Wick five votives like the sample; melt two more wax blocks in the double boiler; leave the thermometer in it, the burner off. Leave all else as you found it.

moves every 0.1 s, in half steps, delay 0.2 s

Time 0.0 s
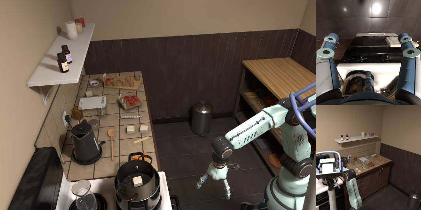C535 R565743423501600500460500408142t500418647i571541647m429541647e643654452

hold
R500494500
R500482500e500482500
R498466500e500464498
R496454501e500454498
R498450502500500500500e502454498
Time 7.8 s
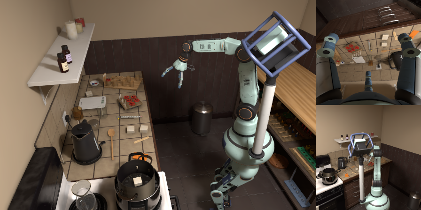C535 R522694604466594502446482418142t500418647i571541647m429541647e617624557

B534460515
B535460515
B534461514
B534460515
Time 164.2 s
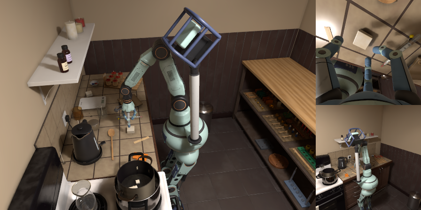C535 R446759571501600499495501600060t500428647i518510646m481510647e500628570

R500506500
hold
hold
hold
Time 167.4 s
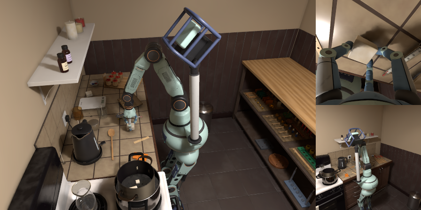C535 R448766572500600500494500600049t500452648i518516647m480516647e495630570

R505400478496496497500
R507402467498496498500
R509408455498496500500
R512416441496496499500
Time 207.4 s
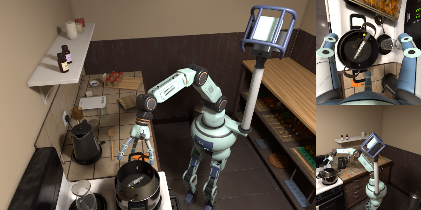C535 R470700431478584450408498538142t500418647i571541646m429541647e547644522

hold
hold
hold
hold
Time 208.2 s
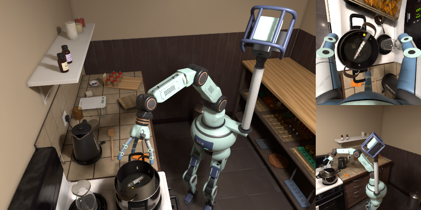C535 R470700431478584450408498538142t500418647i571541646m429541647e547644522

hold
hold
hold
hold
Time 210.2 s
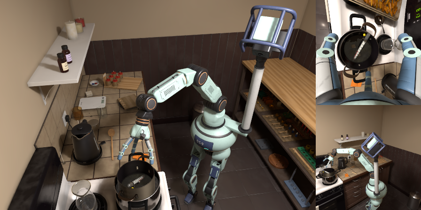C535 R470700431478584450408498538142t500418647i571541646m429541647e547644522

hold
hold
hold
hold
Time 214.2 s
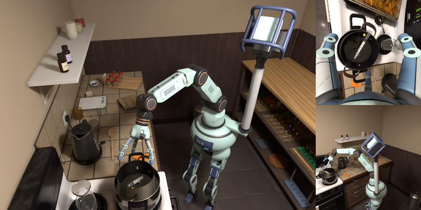C535 R470700431478584450408498538142t500418647i571541646m429541647e547644522

hold
hold
hold
hold
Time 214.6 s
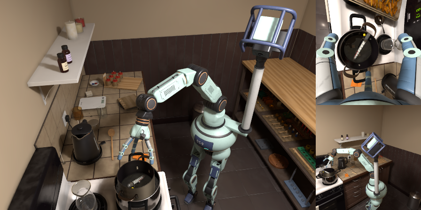C535 R470700431478584450408498538142t500418647i571541646m429541647e547644522

hold
hold
hold
hold
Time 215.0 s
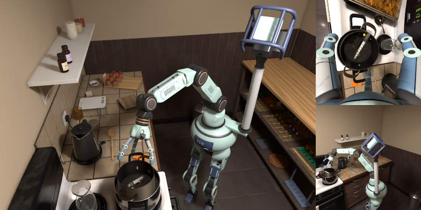C535 R470700431478584450408498538142t500418647i571541646m429541647e547644522

hold
hold
hold
hold
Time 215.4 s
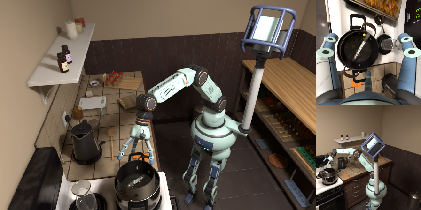C535 R470700431478584450408498538142t500418647i571541646m429541647e547644522

hold
hold
hold
hold
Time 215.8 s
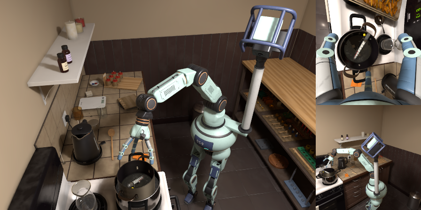C535 R470700431478584450408498538142t500418647i571541646m429541647e547644522

hold
hold
hold
hold
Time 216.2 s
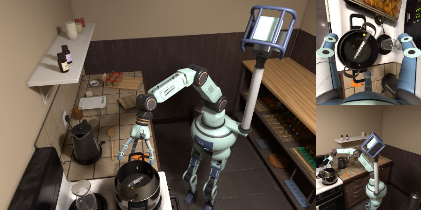C535 R470700431478584450408498538142t500418647i571541646m429541647e547644522

hold
hold
hold
hold
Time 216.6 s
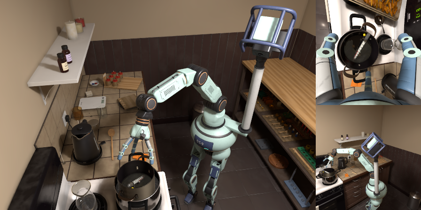C535 R470700431478584450408498538142t500418647i571541646m429541647e547644522

hold
hold
hold
hold
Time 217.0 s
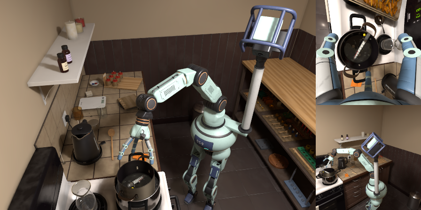C535 R470700431478584450408498538142t500418647i571541646m429541647e547644522

hold
hold
hold
hold
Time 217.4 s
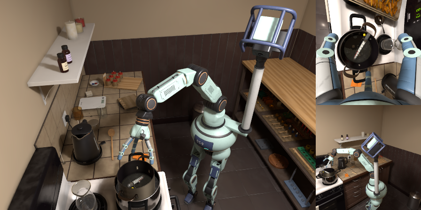C535 R470700431478584450408498538142t500418647i571541646m429541647e547644522

hold
hold
hold
hold
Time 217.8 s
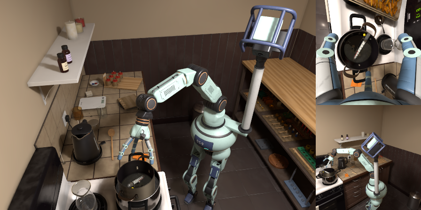C535 R470700431478584450408498538142t500418647i571541646m429541647e547644522

hold
hold
hold
hold
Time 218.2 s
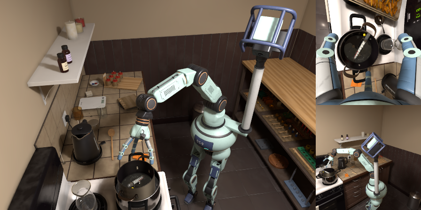C535 R470700431478584450408498538142t500418647i571541646m429541647e547644522

hold
hold
hold
hold
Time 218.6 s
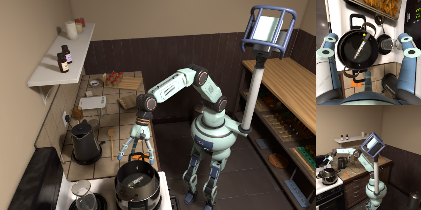C535 R470700431478584450408498538142t500418647i571541646m429541647e547644522

hold
hold
hold
hold
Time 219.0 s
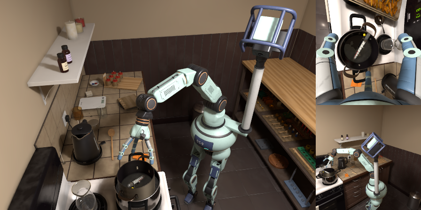C535 R470700431478584450408498538142t500418647i571541646m429541647e547644522

hold
hold
R515502507501496504500t500508500i492496500m507496500
R534502515502492509500t500513500i489494500m510494500
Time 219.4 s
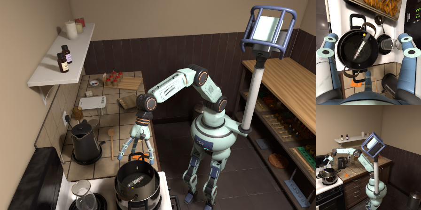C535 R470700431478584450408498538142t500418647i571541646m429541647e547644522

R552500523503490515500t500511500i490494500m510494500
R566502528506486522500t500508500i490494500m509495500
R577504534510480531500t500506500i490494500m509495500
R586508538513476535500t500505500i490494500m509495500
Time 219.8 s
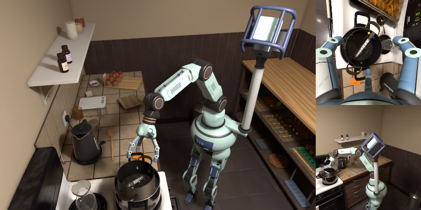C535 R480700436472582450406487530120t500432647i558534647m441534647e558636529

R592510540514474540500t500506500i490494500m509495500
R590512539518472543500t500507500i490494500m509495500
R586518538522472543500t500508500i490494500m509494500
R580524535524474544500t500508500i490494500m509494500
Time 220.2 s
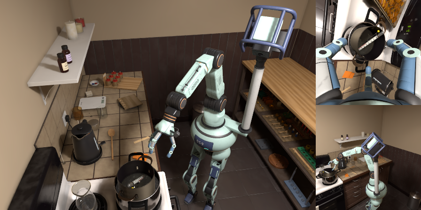C535 R499702445458576451411456508096t500439647i546526647m452528647e574626542

R577528532525474544500t500508500i490494500m510494500
R572532529528474543500t500508500i489494500m510494500
R568540528530476543500t500508500i490495500m511494500
R568552528535474548500t500511500i495497500m510495500
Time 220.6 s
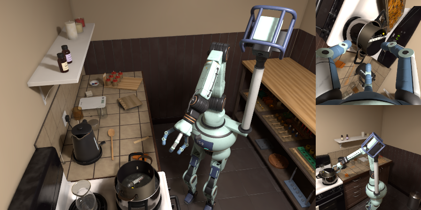C535 R517708452443569455431430481071t500450647i534519647m464521647e583624551

R566564526538474553500t500512500i496498500m505497500
R561574521542476554500t500513500i498499500m503498500
R552582517546478553500t500502499i496497499m505497499
R542590513549480551500t500504498i492495497m509495497
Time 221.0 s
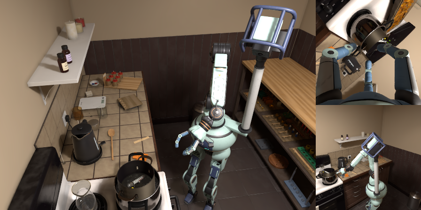C535 R531721459427555460468421449051t500464647i527516647m472516647e584625545

R533596509549482549500t500503500i501500500m500500499
R523600507551486548500i503502501m497502501
R513600505552490546500
R508600502553494542500t500501500
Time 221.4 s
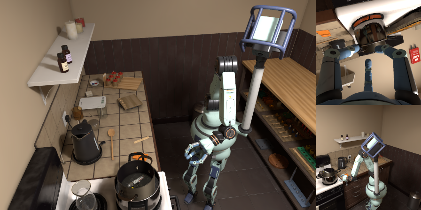C535 R538741462414539467505441419044t500468647i525514646m475514646e587636515

R502602500553496540500
R498602500551498537500
R496604499550500535500
R496602497547502530500
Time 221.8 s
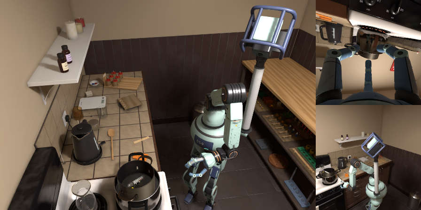C535 R538763462406522475521482404046t500469647i527515647m473515647e592663487

R494600499545504528500
R494598499540506525500
R495594497534506521500
R496578497527504516500
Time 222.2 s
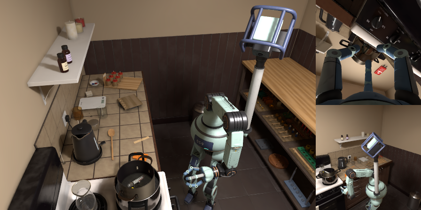C535 R537785462402507483518520404046t500469647i527515647m473515647e594693473

R496560499520502510500
R496546499513502505500
R498528500508500502500
R500514500504500501500
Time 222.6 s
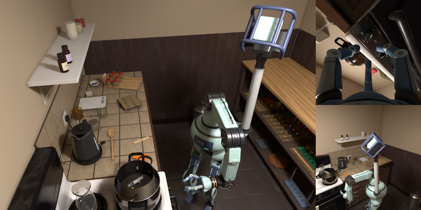C535 R536799461401500487512537408046t500469647i527515647m473515647e594712470

hold
hold
hold
R482496500496500499500
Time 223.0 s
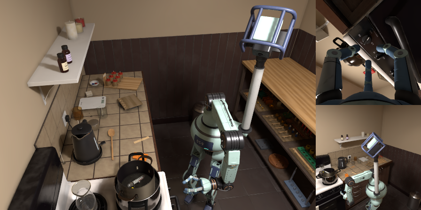C535 R536801461401500487512539409046t500469647i527515647m473515647e594714470

R463494500492500498500
R449496498
R446500495
R446500493
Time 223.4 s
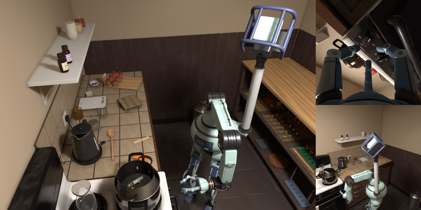C535 R529800461401500487512536407046t500469647i527515647m473515647e587713470

R450500494
R458500495
R466500495
R477500495
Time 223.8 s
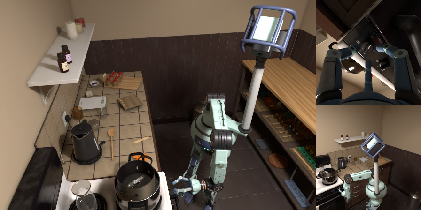C535 R518800460401500487512536407046t500469647i527515647m473515647e578713471

R484500497
R492500500
hold
R500500500
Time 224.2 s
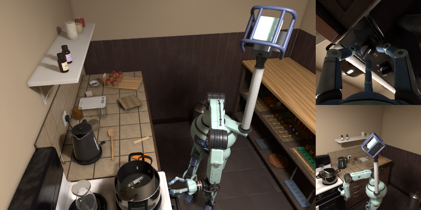C535 R514800459401500487512536407046t500469647i527515647m473515647e574713472

hold
Rt500505500i496497500m505497500
hold
Rt500505500i495497500m505497500
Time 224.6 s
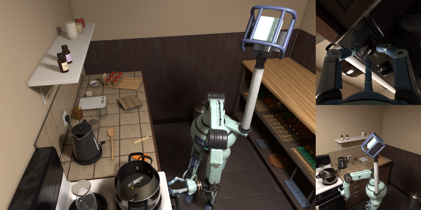C535 R514800459401500487512536407044t500470647i526515647m474515647e574713472

Rt500505500i495498500m505497500
Rt500505500i495498500m505497500
Rt500505500i495498500m505497500
Rt500505500i495497500m506497499
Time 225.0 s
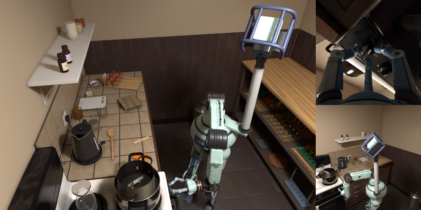C535 R514800459401500487512536407030t500477647i520512647m480511647e574713472

Rt500505500i495497500m501499499
Rt500505500i500499499
Rt500505500i501500499
Rt500505500
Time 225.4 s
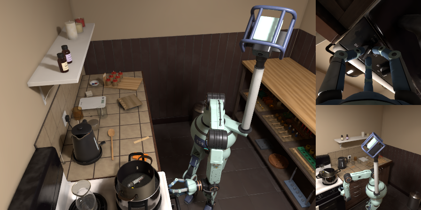C535 R514800459401500487512536407022t500483647i516510647m483510647e574713472

Rt500505500
Rt500504498i494496498m506496498
Rt500511494i484490492m516490492
Rt500518489i476485485m524485485
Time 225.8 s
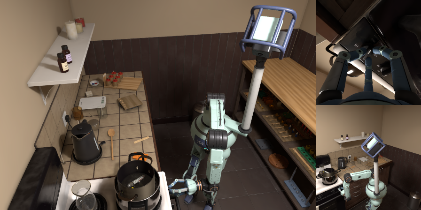C535 R514800459401500487512536407020t500487647i517511646m483511646e574713472

Rt500520487i478485484m522485484
R502500500502500500500t500522487i485485489m515485488
R502500500516500503500t500522487i489485491m513485490
R502500500530500504500t500521488i490484491m512484490
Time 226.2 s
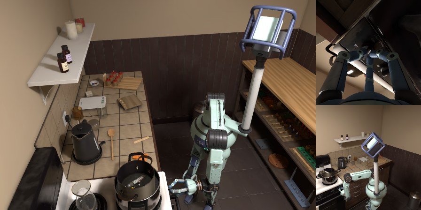C535 R514800459401500487512536408007t500488646i506509642m493509643e574713472

R502500500545500507500i490483490m512484489
R502500502560500508500i491482491m513484489
R502500502574500509500
R502500502583500511500t500522486i493482491m512484489
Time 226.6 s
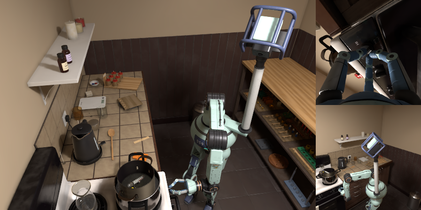C535 R514800459401500487510565425006t500487646i505509642m492507643e574713472

R502500502589500513500
R502500502589500513500t500523486i494481491
R502500500589500513500i495481492m512485490
R502500500589500513500
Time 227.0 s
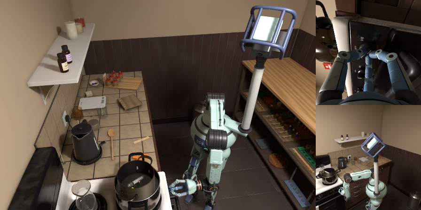C535 R514800460401500487502598480006t500487647i505508643m492506644e574713472

R500502500589500513500i496481492m511486490
R500502500591500513500
R502502500590500511500t499525485i497480493m510486491
R500502500590500511500
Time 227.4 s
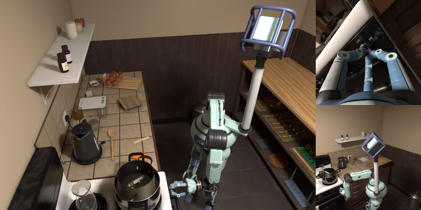C535 R514800460401499486493588546006t500486647i505507643m492505643e574714472

R500502498592500511500i498480492m509486491
R500504498592502511500
R500504498589500513500t499526484i498480493m508486492
R500504500585500512500
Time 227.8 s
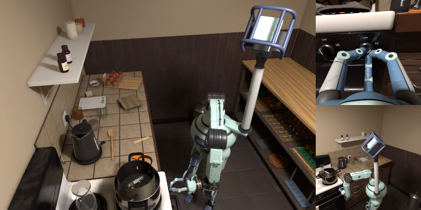C535 R514799461401499487487538591006t500485647i506507643m492505643e574712472

R500506500574502507500
R500506500564502507500i498481493m506485492
R500506500548500504500
R500508500536500503500
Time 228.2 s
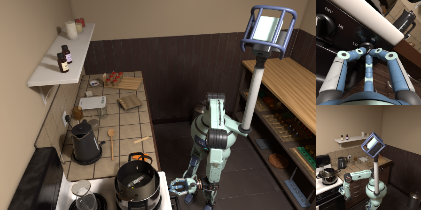C535 R514798460401499486487482598006t500485647i506507644m493505643e574712472

R500508502520500500500
Rt499527483i500480493m506485492
R500510502
hold
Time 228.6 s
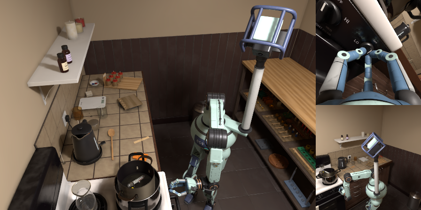C535 R514798460401499486487467594007t500485647i505508643m491504644e574712472

R500500500500500500500
hold
Rt499527483i502480495
hold
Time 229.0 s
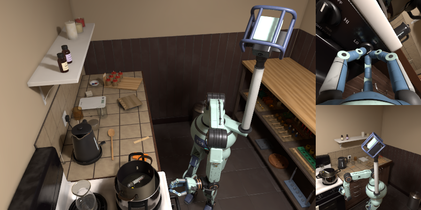C535 R514798460401499486487468594007t500485647i504508642m490504644e574711472

R500500500500500500500
hold
hold
hold
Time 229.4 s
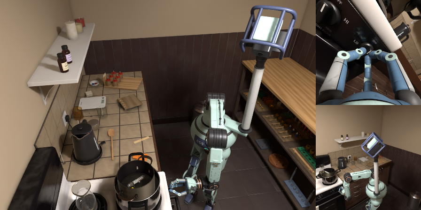C535 R514798460401499486487468594007t500485647i504508643m490504644e574711472

Rt499526483i502483495m509488492
Rt500513493i500493498m504494497
Rt500499500i501500500m499500500
Rt500497500i502501500m498501500
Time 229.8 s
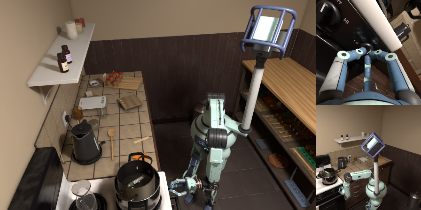C535 R514798460401499486487468594007t500485647i503508643m490504644e574711472

Rt500496500i504501500m496502500
Rt500489499i514505502m489506501
Rt500485499i523509503m483510502
Rt500489500i525509503m488508502
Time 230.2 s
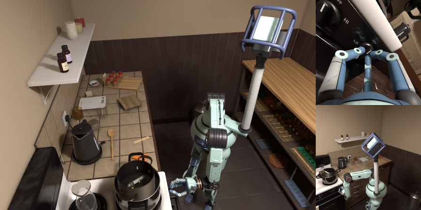C535 R514798460401499486487468594018t500479647i507511643m486507644e574711472

Rt500496500i519504502
Ri505499501
Ri498498501
R508504502502500498500
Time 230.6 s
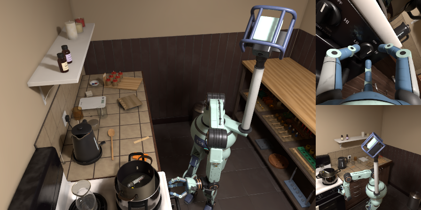C535 R514798460401499486487468594049t500469646i531518646m474515646e574711472

R522510505i497499500
R540510506502502498500
R558504508
R567500510500500500500
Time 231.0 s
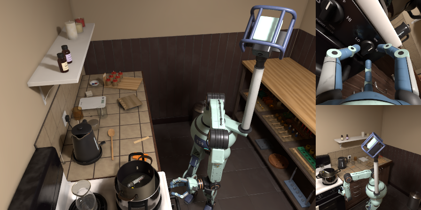C535 R519799461401500486487466593046t500469646i527516646m474515646e578712471

R567500510
R558502508
R544502505
R526500503
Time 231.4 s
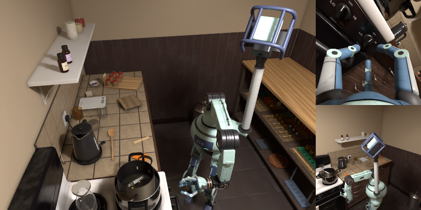C535 R533799463401500486487466593046t500469646i527516646m474515646e591712470

R510500502
hold
hold
hold
